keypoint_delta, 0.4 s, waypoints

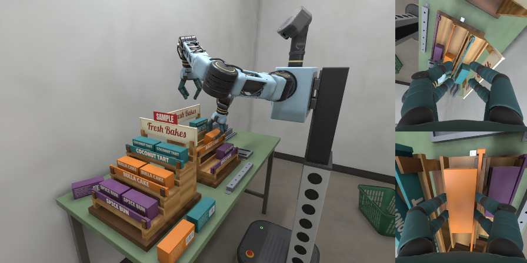R 96 366 1092, -25 96 16, 80 29 -53, 42, tips 18 -29 130, 19 29 131, -19 29 131, -19 -29 131. L -30 124 939, 5 97 24, -98 0 19, 28, tips 19 22 131, 19 -22 131, -19 -22 131, -19 22 131. Base. Camera 532, 0 31 95, 100 0 0

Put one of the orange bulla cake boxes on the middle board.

R501502500493497503506501495t500497500i500504500m500504500r500496500 L500500500505500499496500501t500500500i500500500m500501500r500500500 B500500500
